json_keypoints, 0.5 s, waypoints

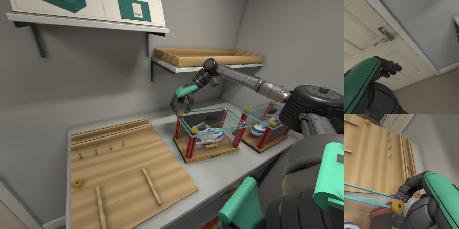R 497 -482 176, -1 -1 -100, 62 78 -2, 28, tips 15 26 124, 24 68 125, 6 68 125, -10 40 66, -21 39 60. L 444 285 371, 0 1 -100, -100 0 0, 96, tips 15 12 123, 21 -106 124, 4 -106 125, -13 -107 122, -28 -104 102. Base. Head -42 26. Camera 127 -62 495, 61 -60 -52, -66 -75 9
{"right": {"points": [498.0, -480.8, 295.6, 482.1, -501.1, 176.0, 511.7, -463.8, 175.2], "thumb": [14.9, 25.5, 123.9], "index": [23.9, 67.9, 125.2], "middle": [6.4, 68.2, 125.5], "ring": [-9.9, 40.4, 66.2], "little": [-21.1, 39.3, 59.6]}, "left": {"points": [444.4, 284.5, 490.9, 386.4, 285.1, 370.9, 502.4, 285.3, 370.9], "thumb": [15.1, 12.0, 123.1], "index": [21.1, -105.7, 124.2], "middle": [4.0, -106.2, 125.3], "ring": [-12.5, -106.9, 121.5], "little": [-28.1, -104.4, 102.2]}, "base": [0.0, 0.0, 0.000], "head": [-0.728, 0.451]}

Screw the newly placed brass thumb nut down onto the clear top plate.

{"right": {"points": [497.4, -480.0, 294.2, 486.4, -502.2, 174.4, 507.9, -459.8, 174.0], "thumb": [14.8, 25.7, 123.9], "index": [23.8, 68.0, 125.2], "ring": [-10.0, 40.2, 65.5], "little": [-20.8, 39.4, 59.7]}, "left": {"points": [444.6, 285.0, 490.9, 386.5, 285.5, 371.0, 502.5, 285.7, 370.9]}, "base": [0.0, 0.0, -0.001]}
